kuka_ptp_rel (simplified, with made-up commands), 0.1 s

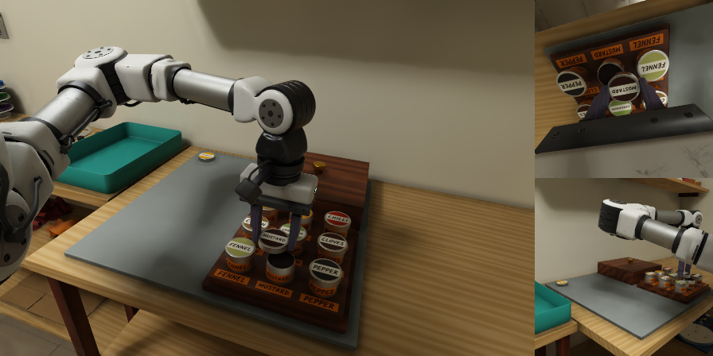R joints -22 103 81 127 74 90 73, 511 -257 960, 0 1 -100, -1 100 1, 52. Torso joints 609. Base. Camera 104 -367 1302, 84 26 -48, 32 -94 5

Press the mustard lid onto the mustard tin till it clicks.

PTP_REL {A1 0.90, A2 -0.07, A3 0.51, A4 0.03, A5 0.35, A6 -0.34, A7 -0.82}
GRIP(34.7)
